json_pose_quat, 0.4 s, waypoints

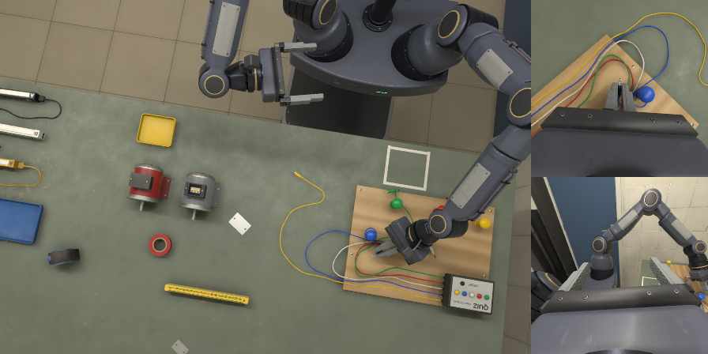R 290 -158 1151, -30 95 -7, 95 30 5, 110. L 642 125 877, 41 -43 -81, -72 -69 0, 6. Base. Camera 674 -182 2056, -14 -4 -99, -21 98 -1
{"right": {"position": [0.290, -0.158, 1.151], "rotation": [0.541, -0.418, -0.600, -0.416], "gripper": 0.110}, "left": {"position": [0.642, 0.125, 0.877], "rotation": [0.123, 0.874, -0.374, 0.284], "gripper": 0.006}, "base": [0.000, 0.000, 0.000]}

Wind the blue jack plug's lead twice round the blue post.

{"right": {"rotation": [0.540, -0.418, -0.600, -0.416]}, "left": {"position": [0.566, 0.126, 0.882], "rotation": [0.117, 0.875, -0.394, 0.256], "gripper": 0.000}, "base": [0.000, 0.001, 0.000]}
